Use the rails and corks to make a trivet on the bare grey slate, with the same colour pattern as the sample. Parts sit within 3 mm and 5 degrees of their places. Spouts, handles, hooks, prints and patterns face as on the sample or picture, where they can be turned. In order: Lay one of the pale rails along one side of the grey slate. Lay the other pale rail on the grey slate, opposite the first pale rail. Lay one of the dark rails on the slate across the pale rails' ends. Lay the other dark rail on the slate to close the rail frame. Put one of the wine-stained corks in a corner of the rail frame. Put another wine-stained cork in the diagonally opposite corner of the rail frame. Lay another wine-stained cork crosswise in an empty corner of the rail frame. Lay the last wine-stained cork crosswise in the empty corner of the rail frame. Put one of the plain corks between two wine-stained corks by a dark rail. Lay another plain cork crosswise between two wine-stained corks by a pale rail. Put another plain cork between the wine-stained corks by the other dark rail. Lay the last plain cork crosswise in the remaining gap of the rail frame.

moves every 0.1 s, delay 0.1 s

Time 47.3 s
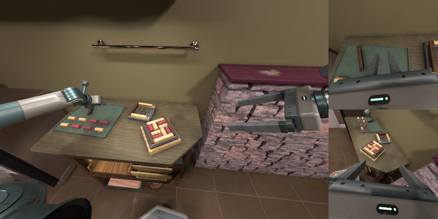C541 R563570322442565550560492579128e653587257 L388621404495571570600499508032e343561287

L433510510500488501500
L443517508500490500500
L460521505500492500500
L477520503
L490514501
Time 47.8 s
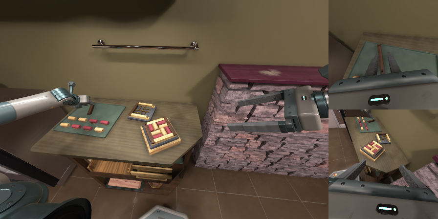C541 R564570322442565550560492579128e653587257 L362626408485571569597499522032e342560284

hold
hold
hold
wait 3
L502498499
hold
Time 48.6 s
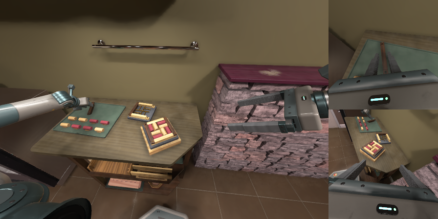C541 R563570322442565550560492579128e653587257 L359630409483571569597499524032e342561285

hold
hold
hold
L501507498
L500515498500499501500
L500520498
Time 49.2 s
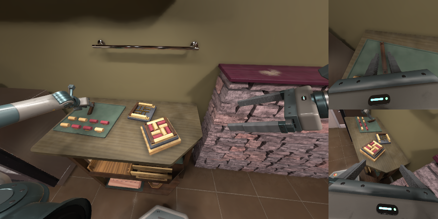C541 R563570322442565550560492579128e653587257 L360631409483571569597499524032e342561285

L500520499
L500513499
hold
hold
L501500498
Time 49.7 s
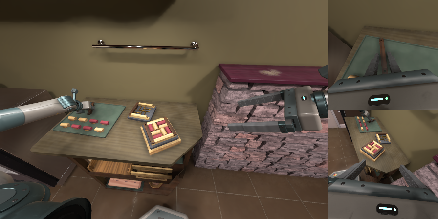C541 R563570322442565550560492579128e653587257 L360637409482571568597500525032e343564286

L501499498500500500468
hold
hold
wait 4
L500489499
L502478499
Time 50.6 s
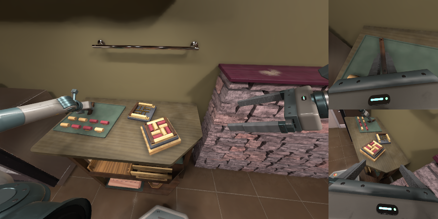C541 R563570322442565550560492579128e653587257 L360637409482571568597500525017e343564286

L510463498500502500500
L521454497500504500500
L541459495500507500500
L558472493500508500500
L571485492500509500500
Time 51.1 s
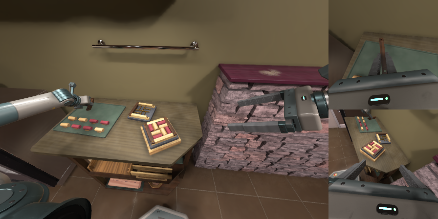C541 R563570322442565550560492579128e653587257 L365625408484571569598500522017e342561285

L576493491500509500500e508511519
L577497491501509499500e511513523
L578498490501510499500
L577498490500510500500
L578498490500510500500
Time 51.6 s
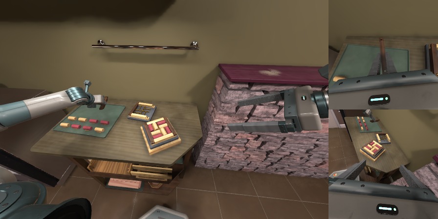C541 R563570322442565550560492579128e653587257 L394622405493571571600500510017e345564292

L578498491500509500500
L578499490500509500500
L578499490500509500500e529522539
L578499490500510499500e533520540
L577498490500510499500e536520540
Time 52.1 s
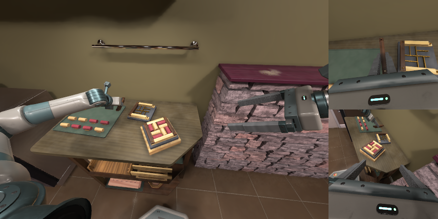C541 R563570322442565550560492579128e653586257 L425622401502571571600500497017e354573305

L577498490500510499500e539521540
L577499490500510500500e544521541
L577501490500509500500e546521540
L572504490501509500500e546520536
L564508491501508500500e543519530
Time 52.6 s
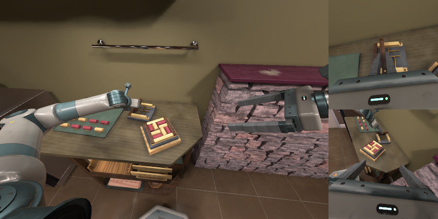C541 R563570322442565550560492579128e653586257 L456622398512571570599500483017e369581321

L546513493
L529515495500504499500
L514512497
hold
hold
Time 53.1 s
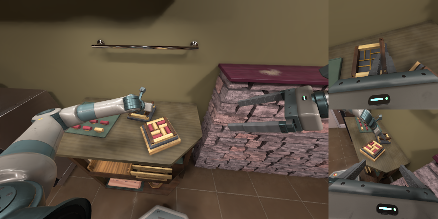C541 R563570322442565550560492579128e653586257 L474626395517571569597500476017e380588329

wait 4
L499499499
L498499499
hold
hold
hold
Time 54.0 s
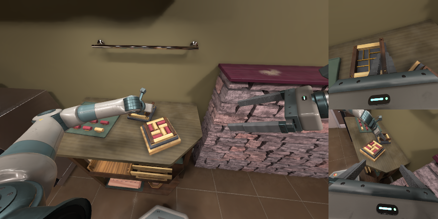C541 R563570322442565550560492579128e653586257 L474627395518571569597499476017e381588328

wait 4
L500501499498500501500
L500503499497500501500
L500505499496500501500
L500506499496500501500
L500506499
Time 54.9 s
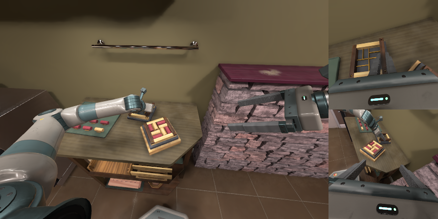C541 R563570322442565550560492579128e653586257 L474629395517573566597500476017e381588329

L500505499
L500504499
L500503500
L500503500502500499500
L500503499504500499500
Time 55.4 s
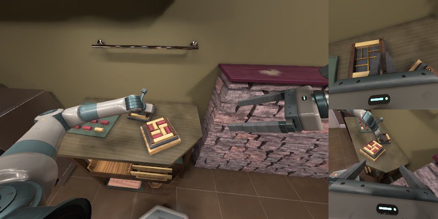C541 R563570322442565550560492579128e653586257 L474631395516574565597500476017e382589329

L499503499504500499500
L499504498503500499500
L499502499502501499500
hold
L499500499
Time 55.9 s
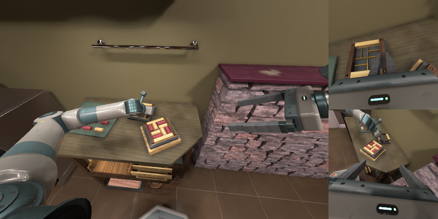C541 R563570322442565550560492579128e653586257 L474632395518571568597500475017e381591328

hold
hold
L500500499500500500511
hold
hold
hold
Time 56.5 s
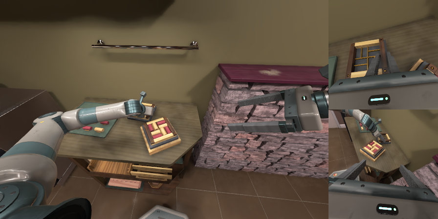C541 R563570322442565550560492579128e653586257 L474632395518570569597499475028e380591327

L499493499
L499484499
L487479499
L467480498
L453486497500499501540e463478477
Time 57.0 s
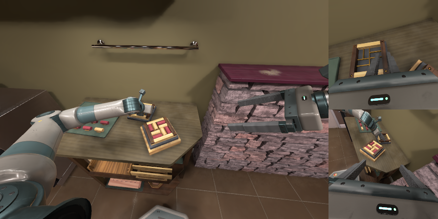C541 R563570322442565550560492579128e653586257 L472628395518570569597500475028e379589327

L452492496500499500540
L464497497500500500540
L479499498500500500540
L491499499500500500539
L497499499
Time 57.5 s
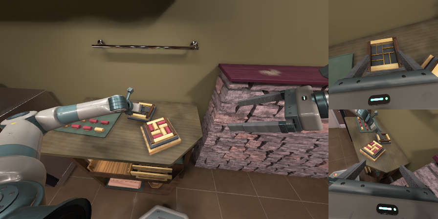C541 R563570322442565550560492579128e653587257 L458626394517570569597500476116e367582319

hold
hold
L500503499
L500510499
L500516499
L500518499
